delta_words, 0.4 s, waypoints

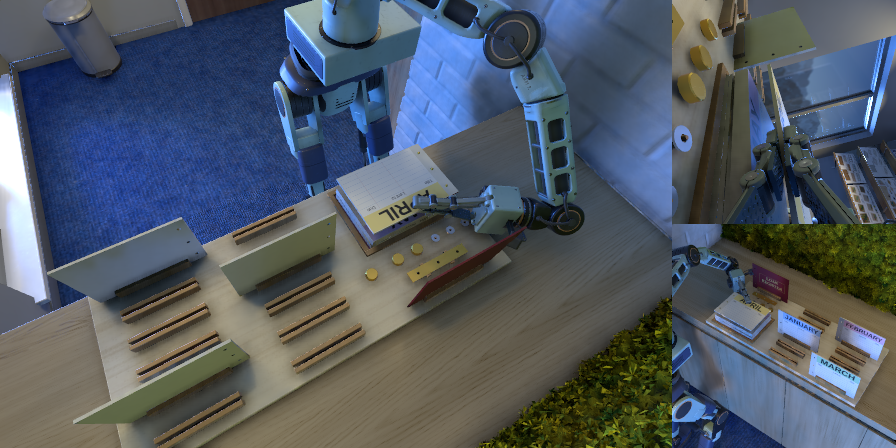R 191 602 385, -100 -1 7, 1 -100 0, 3. Base. Camera 687, 2 87 49, 100 -3 0

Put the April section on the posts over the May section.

R down 4 away 1 tipnear 3 tipright 3 close 3 B500500500
